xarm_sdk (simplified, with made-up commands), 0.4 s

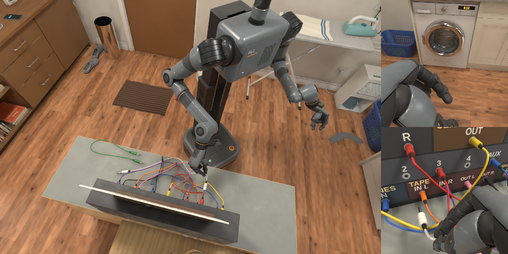R 366 -414 110, 50 19 -85, 13 -98 -14, 0, tips 17 39 125, 24 52 125, 6 45 63, -14 43 56. L 482 239 167, 48 -30 -83, -35 -93 14, 12, tips 17 -27 123, 25 -66 125, 6 -44 75, -13 -40 67. Base. Camera 594 -684 1076, -43 31 -85, 52 85 5
right.set_servo_cartesian([365.9, -414.2, 110.2, -170.8, -30.8, 2.9])
right.set_gripper_position(0)
right.move_thumb(17.5, 39.0, 124.7)
right.move_index(23.9, 52.4, 125.5)
right.move_middle(5.6, 45.1, 63.5)
right.move_ring(-13.6, 42.8, 56.1)
left.set_servo_cartesian([482.1, 239.0, 166.8, 170.3, -33.1, -15.2])
left.set_gripper_position(105)
left.move_thumb(17.2, -26.6, 123.2)
left.move_index(25.2, -66.1, 124.6)
left.move_middle(5.6, -43.8, 74.6)
left.move_ring(-13.1, -40.2, 66.8)
base.move(0.0, 0.0, 0.0)

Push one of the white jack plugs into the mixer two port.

right.set_servo_cartesian([364.8, -411.1, 110.1, -170.8, -30.8, 3.9])
right.move_thumb(18.0, 53.6, 120.1)
right.move_index(23.0, 38.5, 119.8)
right.move_middle(5.6, 45.1, 63.4)
right.move_ring(-13.5, 42.8, 56.0)
left.set_servo_cartesian([482.1, 239.3, 166.6, 170.3, -33.1, -15.2])
left.move_thumb(16.7, -26.0, 123.1)
left.move_index(25.3, -66.0, 124.6)
left.move_middle(5.6, -43.7, 73.9)
left.move_ring(-13.3, -39.8, 66.6)
